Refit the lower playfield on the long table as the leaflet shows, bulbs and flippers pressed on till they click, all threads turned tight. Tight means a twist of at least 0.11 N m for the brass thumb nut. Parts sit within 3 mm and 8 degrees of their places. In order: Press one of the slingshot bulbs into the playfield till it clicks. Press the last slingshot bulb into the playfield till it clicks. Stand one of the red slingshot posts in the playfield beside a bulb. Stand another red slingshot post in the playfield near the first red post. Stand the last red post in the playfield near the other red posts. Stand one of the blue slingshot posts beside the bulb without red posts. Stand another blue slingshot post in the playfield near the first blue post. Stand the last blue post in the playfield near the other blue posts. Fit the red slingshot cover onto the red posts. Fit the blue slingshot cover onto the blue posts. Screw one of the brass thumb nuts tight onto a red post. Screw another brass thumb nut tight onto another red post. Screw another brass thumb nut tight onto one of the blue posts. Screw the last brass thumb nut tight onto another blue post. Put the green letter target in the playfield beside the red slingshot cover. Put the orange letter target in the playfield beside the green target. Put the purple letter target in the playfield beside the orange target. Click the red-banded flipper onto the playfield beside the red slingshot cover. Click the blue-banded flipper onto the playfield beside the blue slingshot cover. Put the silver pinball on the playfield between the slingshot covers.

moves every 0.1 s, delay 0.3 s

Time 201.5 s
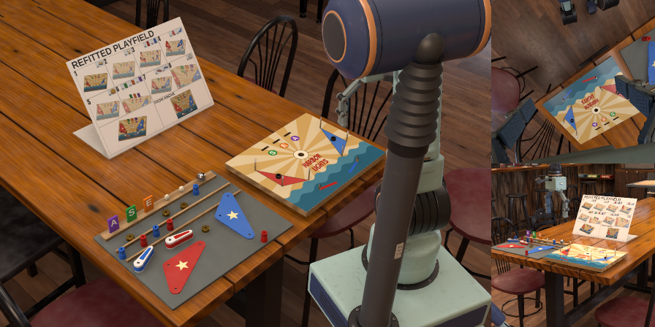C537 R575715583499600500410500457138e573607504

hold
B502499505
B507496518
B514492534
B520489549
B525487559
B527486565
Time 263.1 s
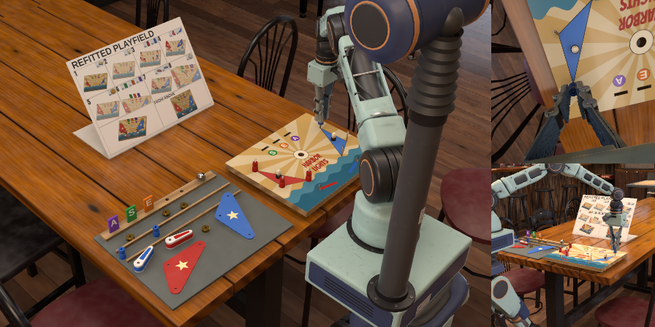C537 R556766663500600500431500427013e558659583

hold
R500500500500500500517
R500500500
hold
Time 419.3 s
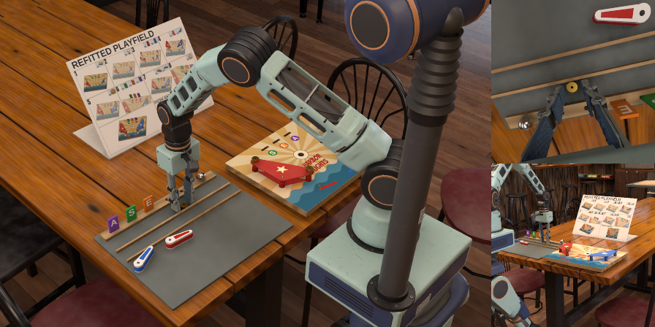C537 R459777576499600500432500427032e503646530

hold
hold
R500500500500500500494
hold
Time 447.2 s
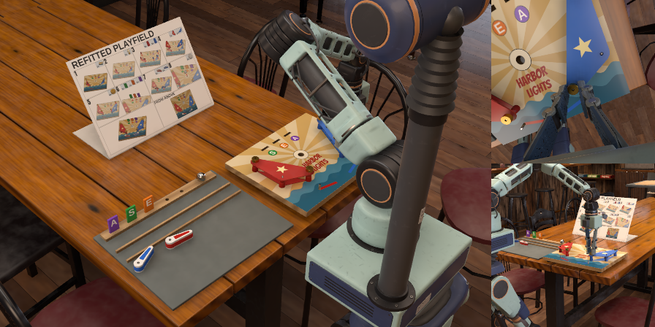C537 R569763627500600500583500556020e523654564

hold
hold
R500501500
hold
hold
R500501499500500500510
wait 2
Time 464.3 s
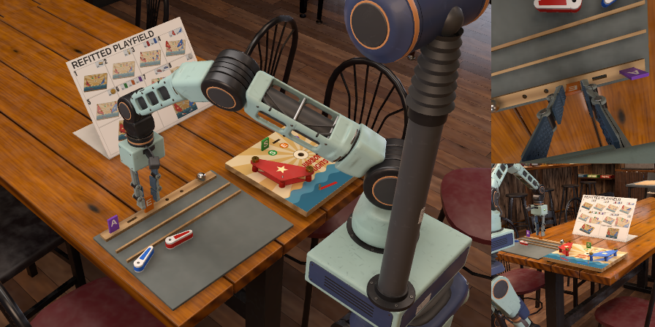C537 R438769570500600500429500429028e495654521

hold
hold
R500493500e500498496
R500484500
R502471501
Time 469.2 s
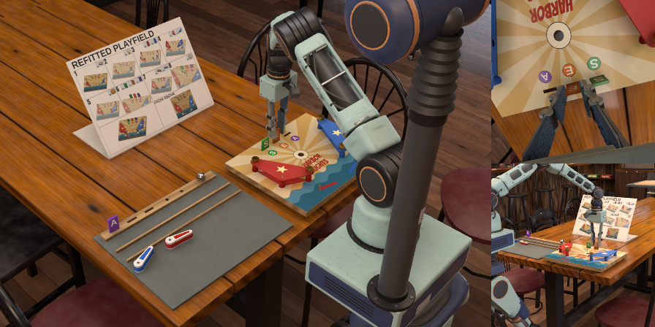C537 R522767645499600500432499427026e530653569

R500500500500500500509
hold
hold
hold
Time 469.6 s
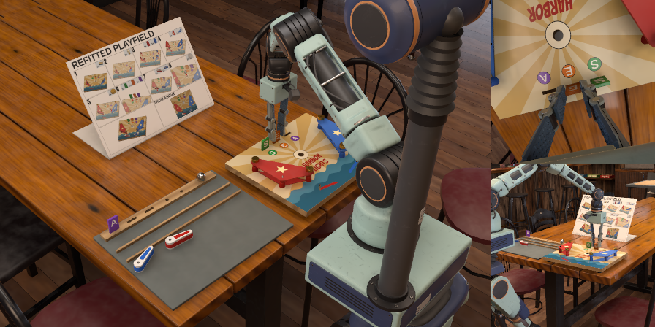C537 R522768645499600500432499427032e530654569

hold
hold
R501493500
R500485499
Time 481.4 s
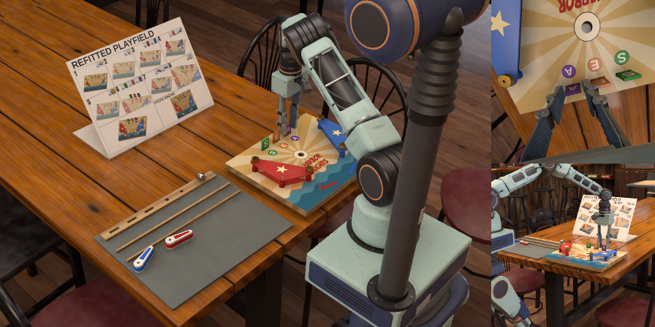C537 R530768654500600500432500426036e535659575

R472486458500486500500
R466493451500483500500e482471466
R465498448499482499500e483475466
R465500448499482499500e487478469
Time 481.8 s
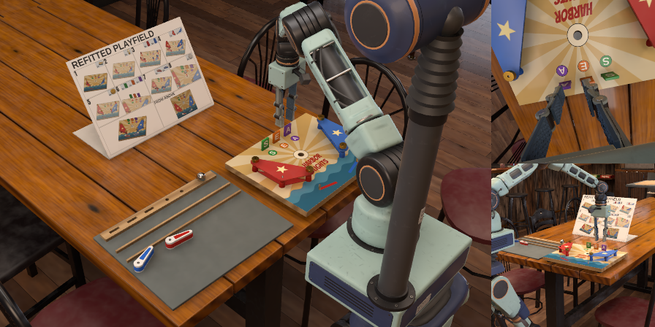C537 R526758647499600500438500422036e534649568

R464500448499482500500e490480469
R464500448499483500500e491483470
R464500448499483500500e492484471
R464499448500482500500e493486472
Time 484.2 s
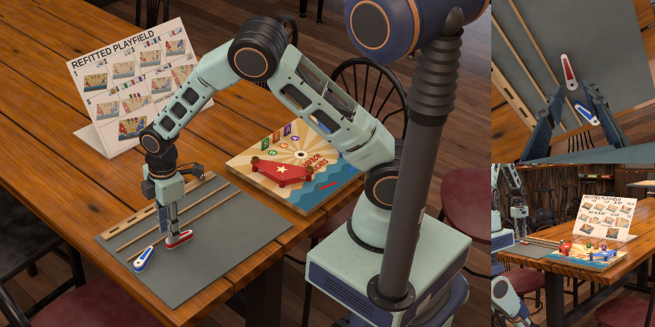C537 R455769539499600500556500417036e508633514

R501508503
R500511502
R500511501
R500509500
R500505500
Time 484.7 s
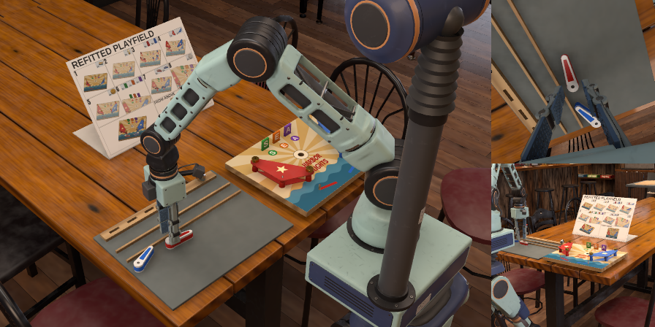C537 R455771539499600500556500417036e507634514

hold
hold
R500500500500500500464
hold
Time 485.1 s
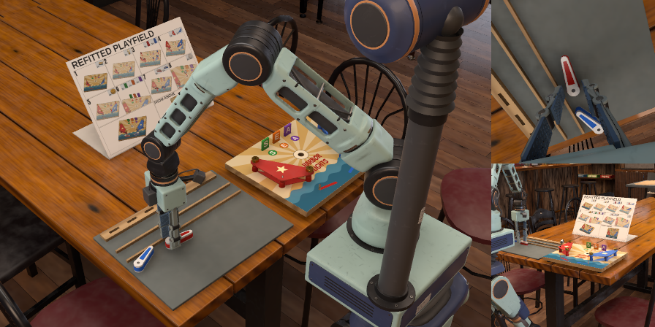C537 R455774540499600500556500417036e505636515

hold
hold
hold
hold
hold
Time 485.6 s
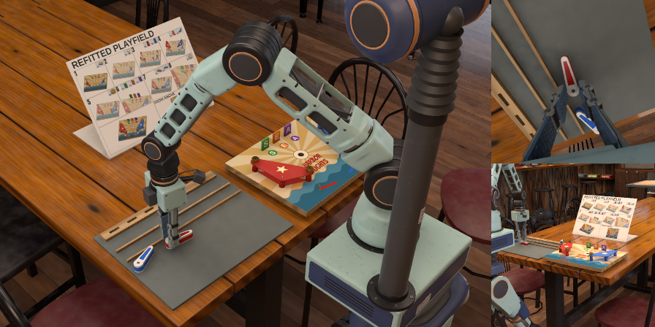C537 R455774540499600500556500417022e505636515

hold
R500493500
R500483500
R502469501
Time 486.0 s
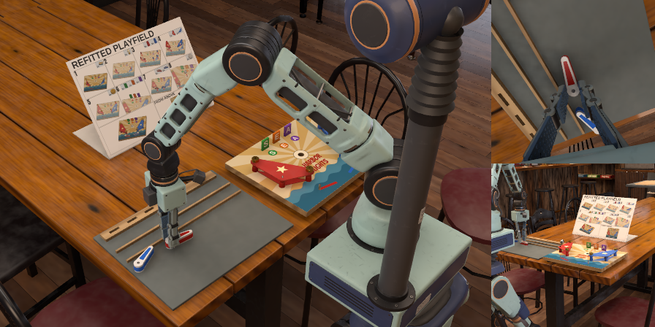C537 R455774540499600500556500417021e505636515

R508459503
R522460510
R536468518
R547482525e530479506
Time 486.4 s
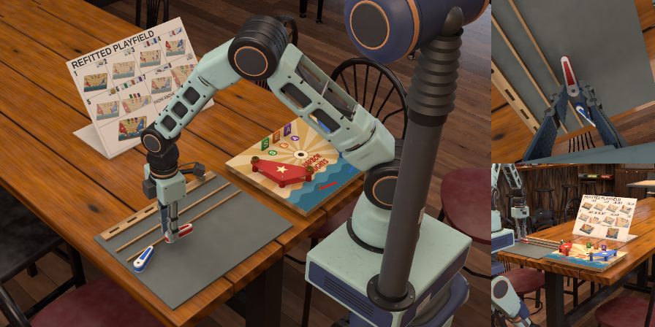C537 R455767540499600500556501417021e509631514

R554493528500501499500
R557498529
R558499529
R556500528
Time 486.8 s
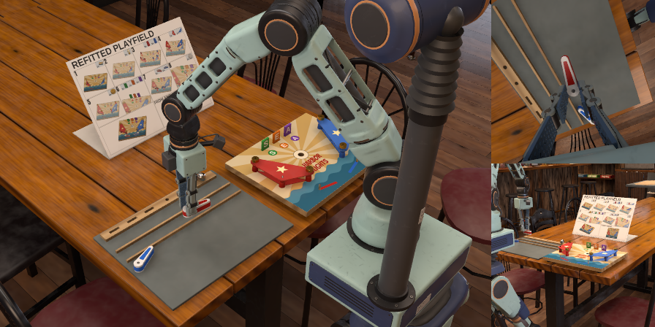C537 R469753547499600500556501417021e523620515

R555501528500501499500
R556501528
R556500529
R556500529
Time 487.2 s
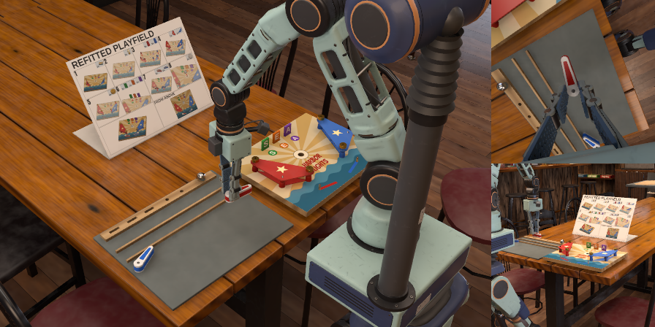C537 R495752560499600500555501417021e535614521

R556501528500501499500e516498513
R554502527e514500514
R552504526e514502517
R546507524e512505519
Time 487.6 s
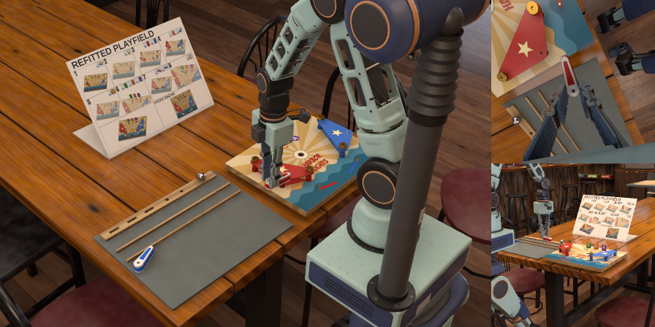C537 R519753574499600500555501416021e546612528

R537511520e509507520
R526515514e504509520
R517517508e501509519
R508515504e499507514
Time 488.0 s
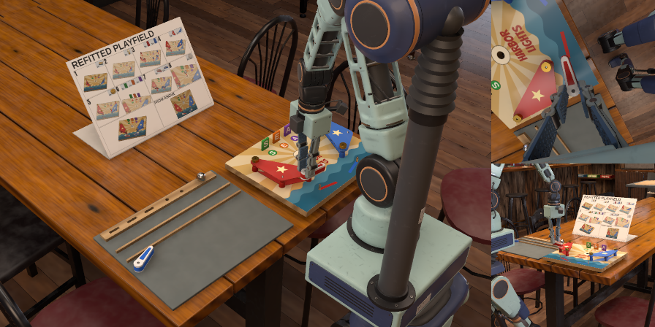C537 R542754585499600500554500416021e552613536

R502510502e498505508
hold
R500501500
hold
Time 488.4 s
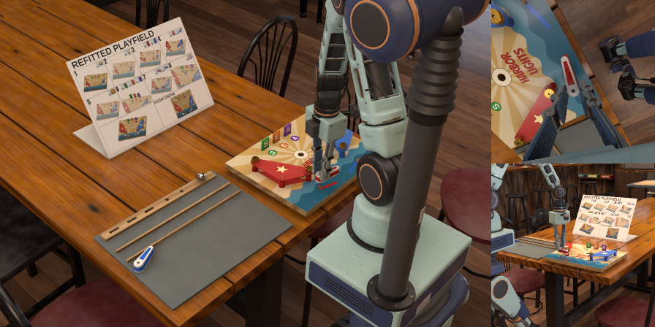C537 R550761590500600500554500416021e553616544

hold
R500501501
R501502501
R501503501
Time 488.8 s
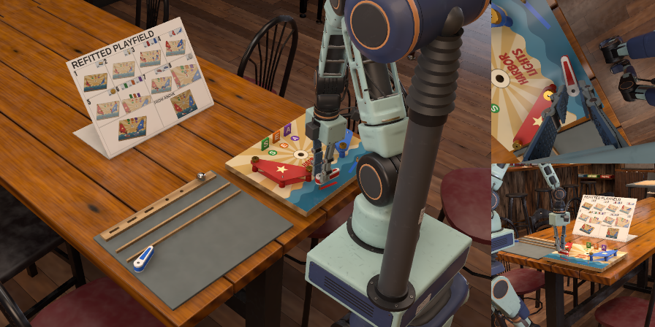C537 R550763590500600500554500416021e553617545

R501504501
R500506500
R500508500
R500508500
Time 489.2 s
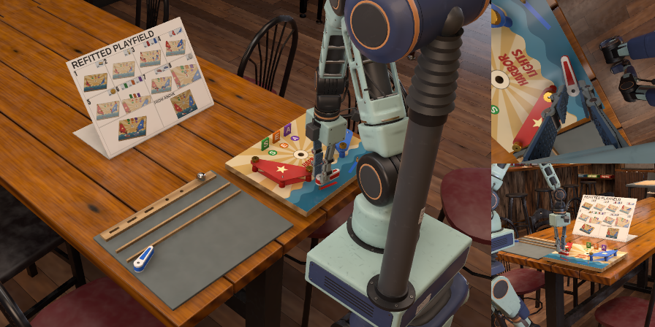C537 R550764590500600500554500416021e553618545

R499507500
R500506500
R500505500
hold
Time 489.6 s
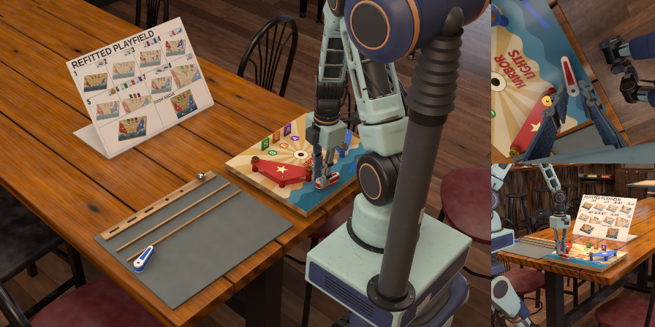C537 R550767590500600500554500416021e553619548

hold
hold
R500500500500500500510
R500500500500500500507
hold
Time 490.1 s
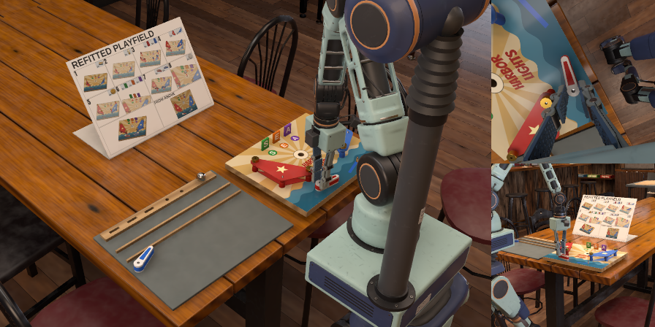C537 R550769590500600500554500416021e552620550

hold
hold
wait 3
R500499500
R500498500
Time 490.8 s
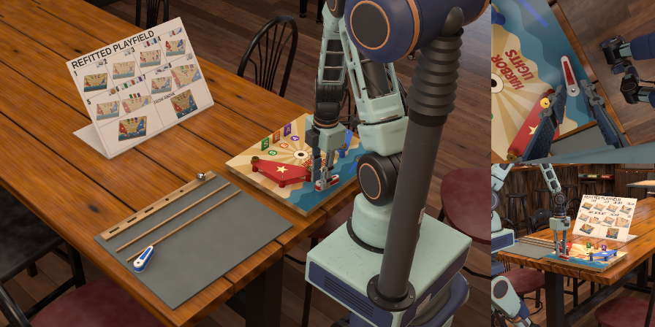C537 R550769590500600500554500416029e552620550

R500495500
R500492500
R500493500
R500497499
hold
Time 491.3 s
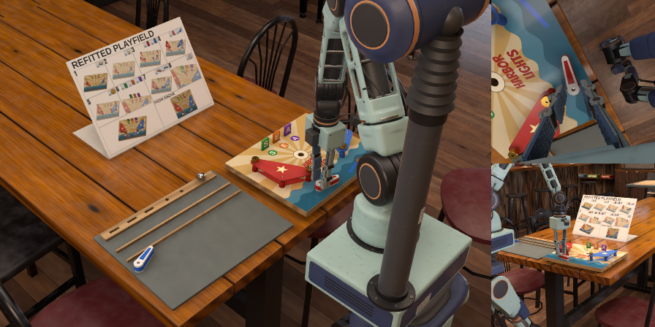C537 R550767590500600500554500416029e552620549

hold
R499500500500500500471
hold
hold
hold
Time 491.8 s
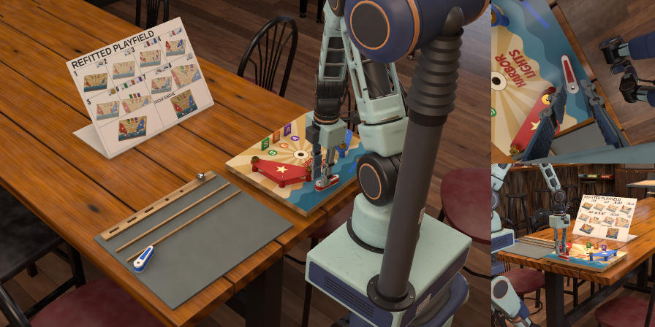C537 R550766590500600500554500416029e553619547

hold
hold
hold
R500503500
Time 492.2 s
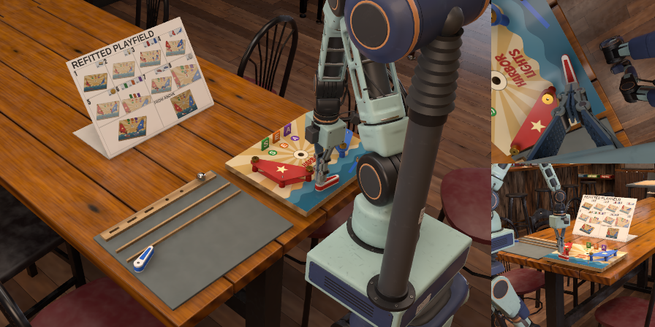C537 R550766590500600500554500416000e553619547

R500506500
R500508500
R501510500
R501513500
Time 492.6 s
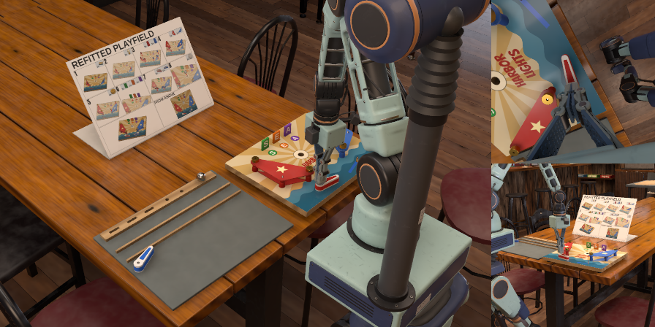C537 R550766590500600500554500416000e553619548

R500517500
R500518500
R500518500499500500500
hold
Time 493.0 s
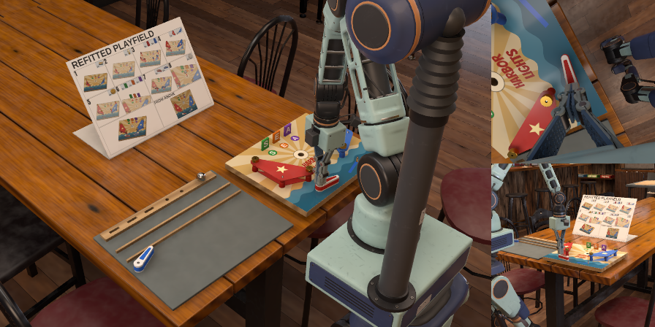C537 R550768590499600501554501416000e552620550

hold
R500513500
R500507500
R500500500
R500492500
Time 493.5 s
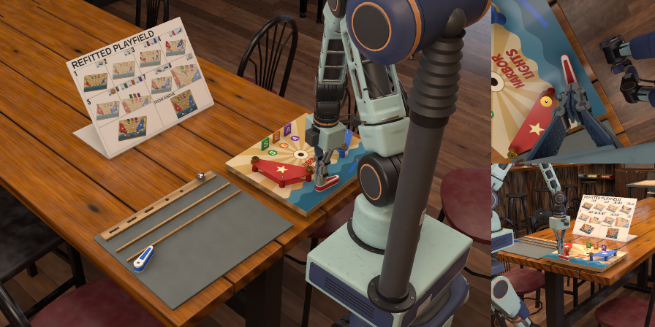C537 R550768590499600500554500416000e552620550

R499481499
R495475496
R482479489500497500500e494488476
R468486481500495500536
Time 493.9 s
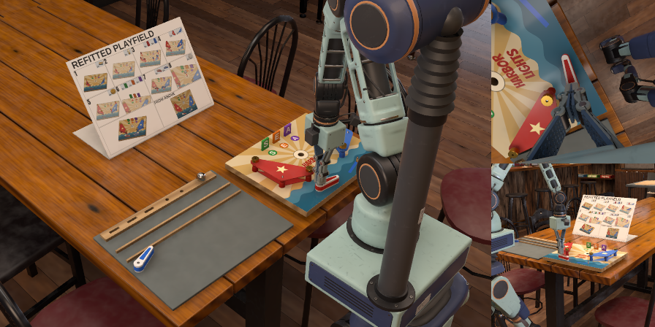C537 R550766590500600500554500416000e553619548

R456493474500493500500
R449497470500492500500
R447499468500492500500
R446500467500492500500
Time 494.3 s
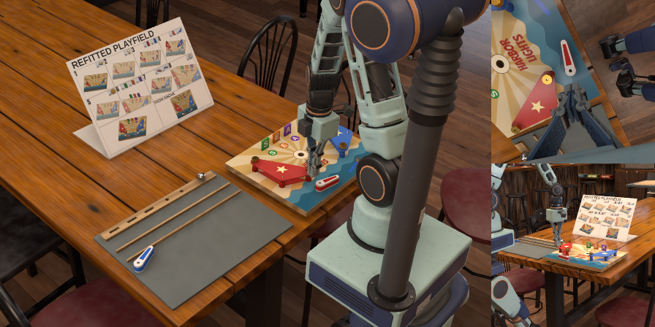C537 R543757585499600500557500418000e551614538

R446500467500492500500
R446500468499492500500e478504483
R446500468499492501500e478505484
R447500468500492501500
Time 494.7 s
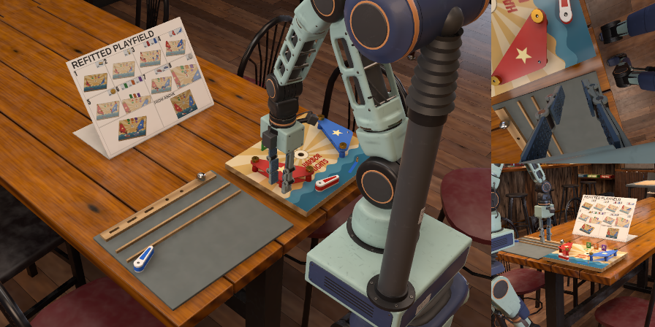C537 R519756571500600501567500425036e544613529

R446500468500492501500
R446501467499492501500
R446500468500492501500
R446500468500491501500
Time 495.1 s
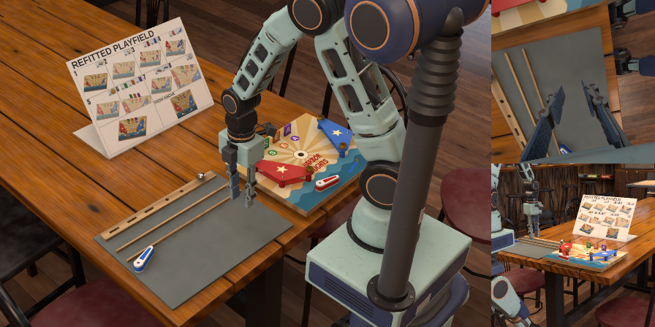C537 R496756556500600501575500434036e534615521

R445500467500491501500
R446501468500492500500e474516485
R448503469500493501500e473519485
R450506470500493501500e474521488
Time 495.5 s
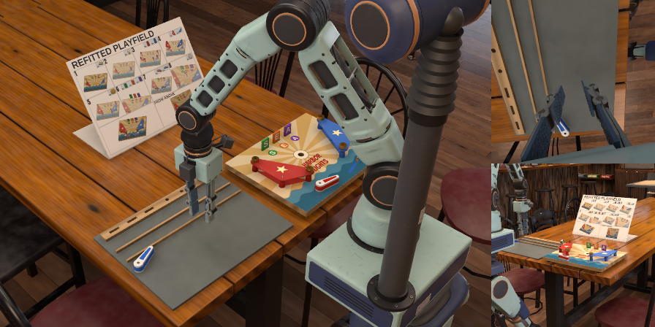C537 R472756541500600500583500444036e523620515

R458511475500493501500e476522491
R467516481499495501500e478522494
R478520487499497501500
R488521493500498501500
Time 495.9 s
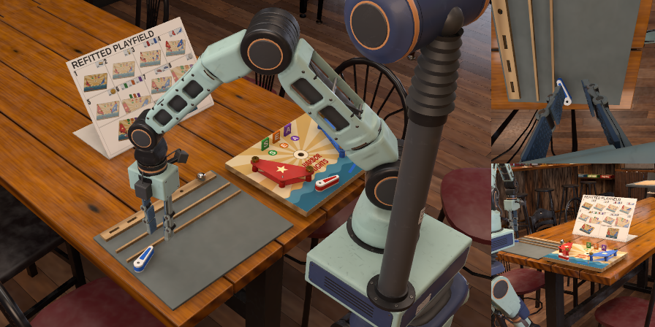C537 R449758527500600501589500455036e511628509

R495517497
R498511499
hold
R501501501
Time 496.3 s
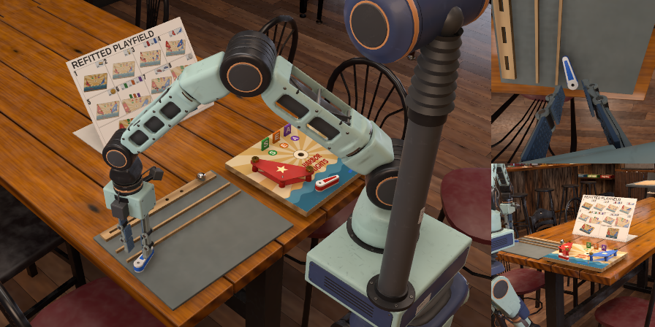C537 R439766520500600500592500460036e503637507

hold
hold
R500504500
R500509499
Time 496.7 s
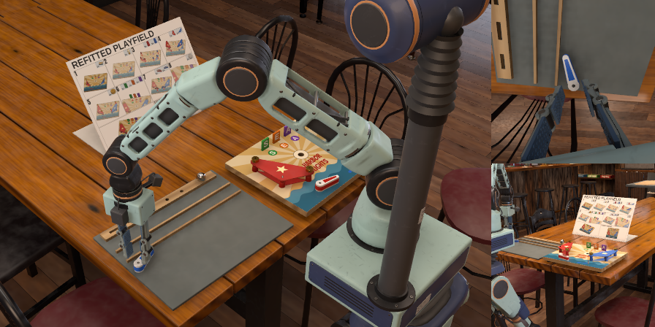C537 R438769520500600500592500460036e502639507

R500512499
R499512500
R499509501
R500505500
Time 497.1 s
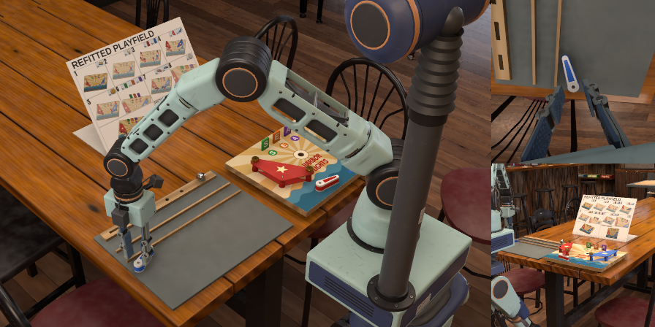C537 R438770520500600500592500460036e501640507

R500502500
hold
R500500500500500500464
hold
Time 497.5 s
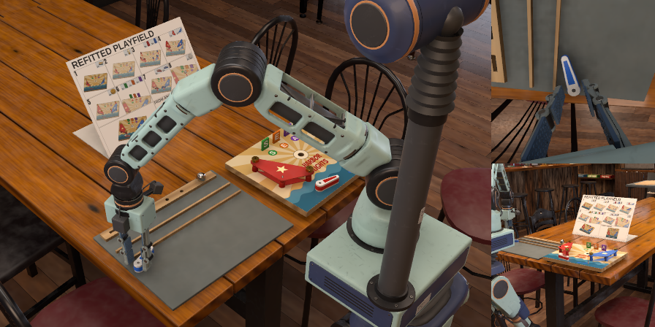C537 R438774520500600500592500460036e499642507

hold
hold
hold
hold
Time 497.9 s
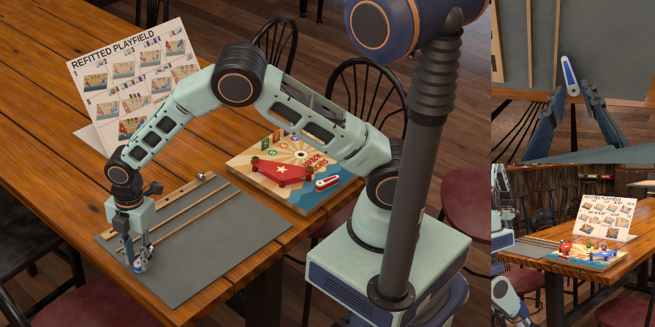C537 R438775520500600500592500460025e499642507

hold
hold
R500493500
R501484500
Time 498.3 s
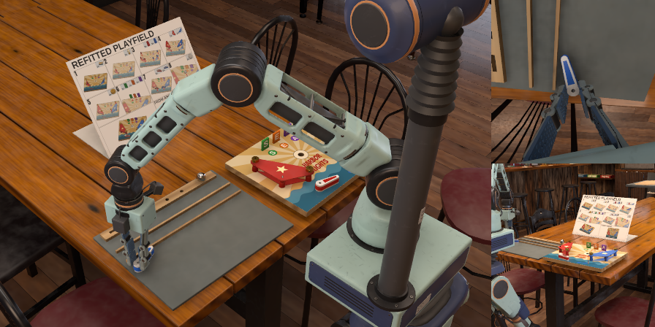C537 R438775520500600500592500460021e499642507

R502470501500501500500
R506460504500504500500
R519460513500512500500
R532467522500520500500
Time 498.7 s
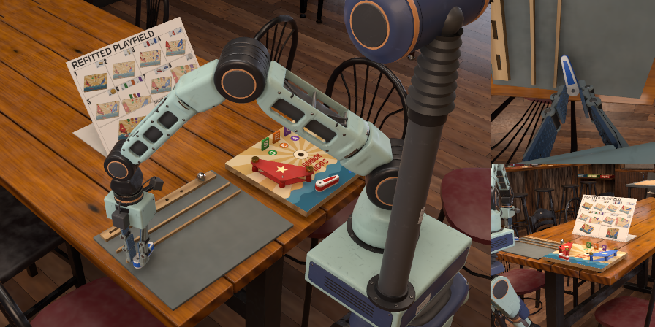C537 R439770520500600500592500460021e501640507

R542480529499527499500
R549491534499532499500e523480503
R551498535500533499500
R552500536500533499500
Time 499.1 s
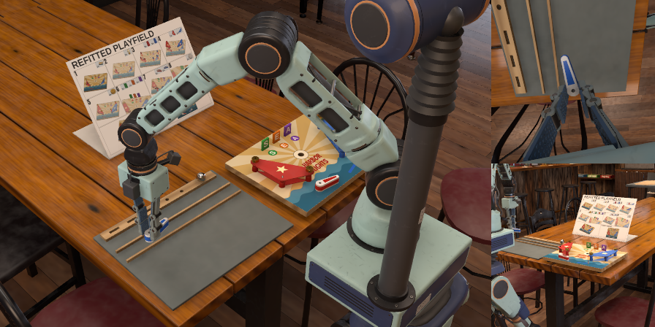C537 R448754527498600500580502440021e512628508

R551501536500533499500
R551501536500533499500
R551500535500533499500
R551500535500533499500
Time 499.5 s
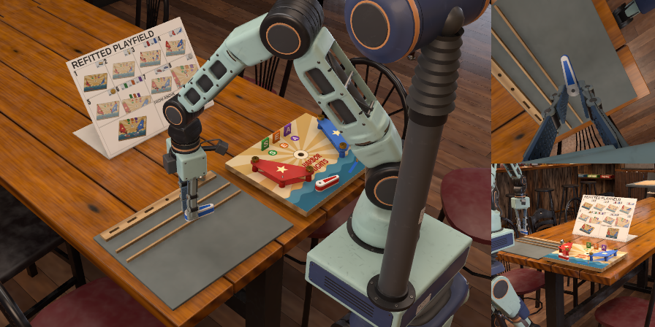C537 R471753543499600500541500409021e522620510

R551500535500533499500
R552500536500534499500e510497510
R551500536500533500500e507499511
R550501535501532499500e507500514
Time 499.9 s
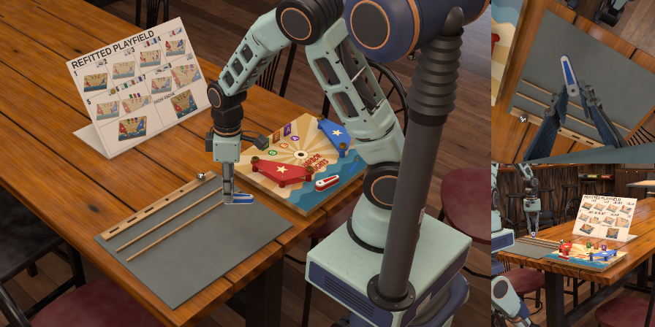C537 R493753559499600500490499400021e529616516

R550501535501532499500e506502517
R551500535500533499500e504504519
R551500535500533499500e503506521
R550501536500533499500e501508523
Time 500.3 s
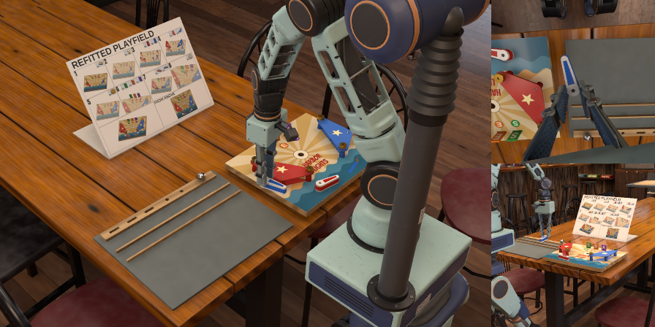C537 R516753575499600500443499418021e534615522

R551500536500533499500e501510526
R550500535501532499500e502511527
R547500532501530500500e502512527
R541500528500526500500e502513525
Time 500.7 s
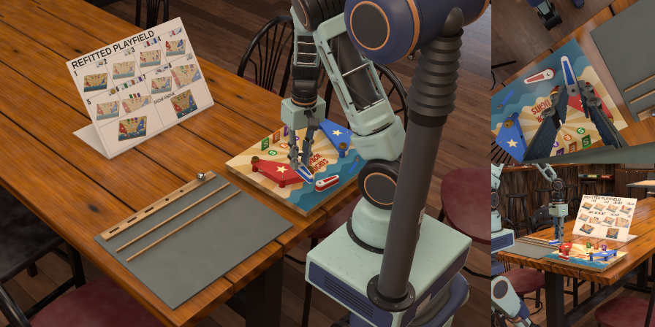C537 R538753592499600499410499457021e536617532

R531500522500520499500
R523501516501515499500
R522501515501514499500
R524502517500516500500
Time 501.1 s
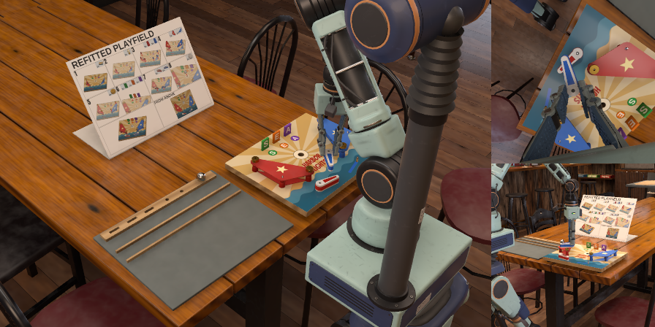C537 R558753606499600499400499499021e537623544

R525504518500517500500
R525505517501516500500
R523507516501514500500
R519509514500512500500
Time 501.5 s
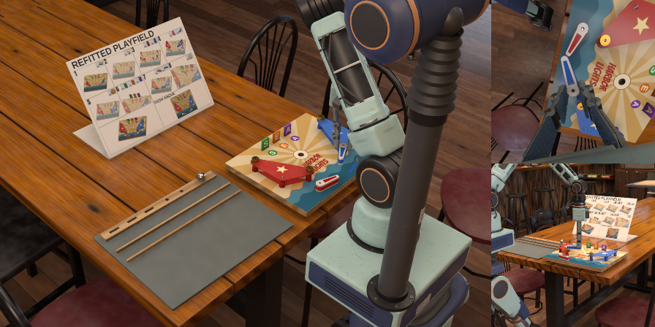C537 R568754613499600499403499523021e538627551

R514512510500510499500
R510514507500507499500
R505513504501504500500
R502509501
